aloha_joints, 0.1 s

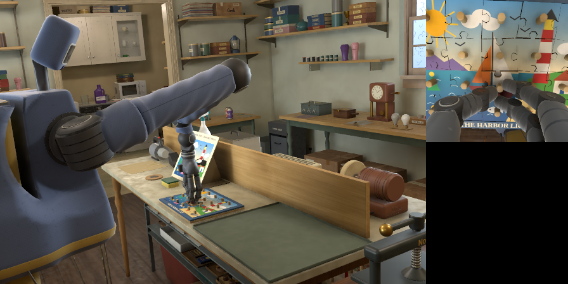R joints 106 5 -115 102 -65 11 -73, 666 139 49, -2 -1 -100, -20 -98 1, 0, tips 0 -10 176, 15 17 178, -15 6 177. Torso joints 641. Base. Camera -373 -1386 656, 60 78 -20, 78 -62 -8
[1.846, 0.080, -2.001, 1.774, -1.132, 0.201, -1.268, 0.00, 0.000, -0.010, 0.176, 0.015, 0.017, 0.178, -0.015, 0.006, 0.177, 0.641, 0.000, 0.000, 0.000]

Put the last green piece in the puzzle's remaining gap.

[1.843, 0.079, -2.003, 1.773, -1.131, 0.197, -1.268, 0.00, 0.000, -0.008, 0.175, 0.015, 0.014, 0.177, -0.015, 0.006, 0.177, 0.641, 0.000, 0.000, 0.000]
